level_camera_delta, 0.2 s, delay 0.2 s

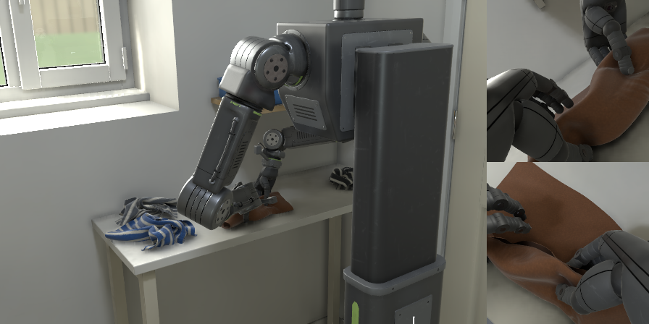R 50 585 1510, 14 67 -73, -56 66 50, 0, tips 13 39 102, 17 50 105, 4 51 104, -10 52 102, -22 71 93. L -20 595 1459, 3 88 47, 29 44 -85, 47, tips 13 -13 105, 18 -71 106, 3 -74 105, -11 -72 102, -22 -70 93. Base. Camera 1420, -1 29 96, 100 3 0

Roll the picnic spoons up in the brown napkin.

R501502497498500500500t500503499i501497499m500499500r500500500l499504499 L502502498507499506489t500497500i500505500m500508500r500508500l499506499
